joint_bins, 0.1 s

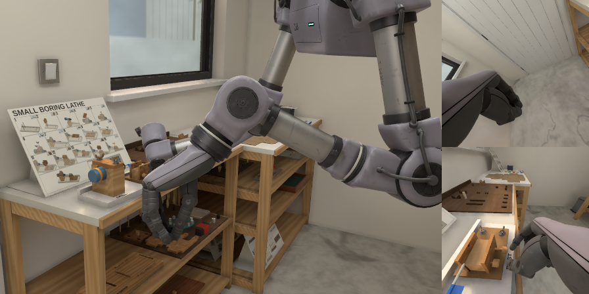R joints 10 2 63 -40 -84 157, 435 -432 48, 39 -32 -86, -74 -67 -9, 8, tips 14 30 124, 22 63 125, 5 43 74, -11 40 65, -27 38 59. L joints -20 10 135 0 -80 0, 345 322 213, -3 16 -99, -100 5 4, 0, tips 14 -41 123, 21 -51 125, 5 -50 125, -11 -51 122, -29 -52 109. Torso joints 787. Base. Camera 319 882 493, -8 -97 -25, -100 7 4

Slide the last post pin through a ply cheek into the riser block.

128 128 127 128 128 128 21 128 128 128 128 128 128 128 128 128 128 128 128 128 128 128 128 128 128 128 128 128 1 128 128 128 128 128 128 128 128 128 128 128 128 128 128 128 128 128 128 128
